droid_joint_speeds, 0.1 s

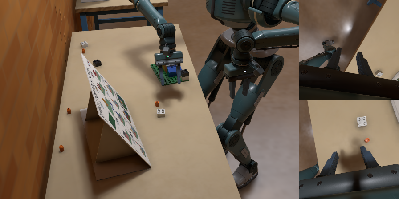R joints 89 15 -104 99 -104 53 25, 444 73 94, 19 37 -91, 89 -45 0, 57. L joints 122 80 -123 116 -86 86 -74, 371 379 167, 0 0 -100, 95 -31 0, 39. Torso joints 332. Base. Camera 1271 1176 977, -45 -69 -58, -82 57 -4

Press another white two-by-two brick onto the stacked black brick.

[-0.16, -0.53, 0.12, -1.12, 0.25, -0.03, -0.49, 0.48, 0.00, 0.00, 0.00, 0.01, 0.00, 0.00, 0.01, 0.64, 0.000, 0.000, 0.000, 0.00]
